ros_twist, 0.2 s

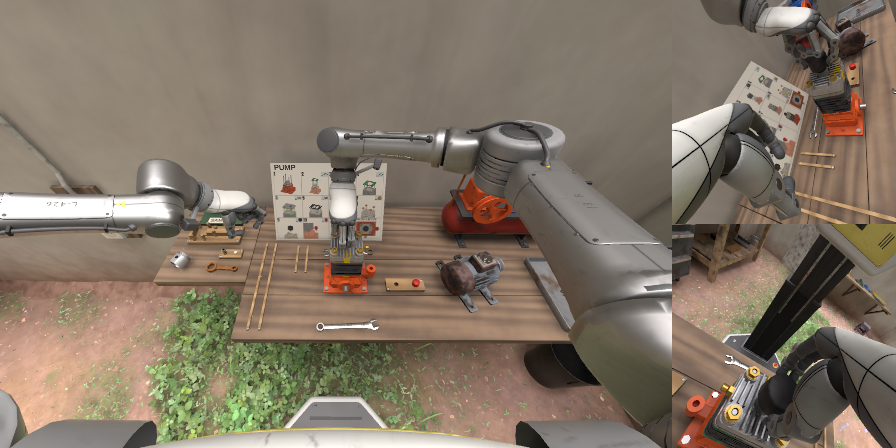R 558 -29 254, 0 0 -100, -100 7 0, 47, tips 13 19 134, 25 82 135, 6 82 135, -11 43 71. L 549 235 278, 0 0 -100, -61 79 0, 13, tips 16 -30 122, 18 -72 123, 7 -47 80, -11 -43 71. Base. Head 0 49. Camera 135 2 782, 66 0 -75, 0 -100 0

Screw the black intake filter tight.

right_twist: {linear: {x: -0.003, y: -0.002, z: 0.000}, angular: {x: 0.00, y: 0.01, z: -0.17}}
right_gripper: {position: 0.028}
right_thumb: {thumb_x: 0.000, thumb_y: 0.005, thumb_z: 0.000}
right_index: {index_x: 0.000, index_y: -0.012, index_z: 0.000}
right_middle: {middle_x: 0.000, middle_y: -0.012, middle_z: 0.000}
right_ring: {ring_x: 0.000, ring_y: 0.000, ring_z: 0.000}
left_twist: {linear: {x: 0.001, y: 0.002, z: -0.001}, angular: {x: 0.00, y: 0.00, z: 0.00}}
left_gripper: {position: 0.014}
left_thumb: {thumb_x: 0.000, thumb_y: 0.000, thumb_z: 0.000}
left_index: {index_x: 0.000, index_y: 0.000, index_z: 0.000}
left_middle: {middle_x: 0.000, middle_y: 0.000, middle_z: 0.000}
left_ring: {ring_x: 0.000, ring_y: 0.000, ring_z: 0.000}
cmd_vel: {linear: {x: 0.000, y: 0.000}, angular: {z: 0.00}}
head: {pan: 0.00, tilt: 0.00}
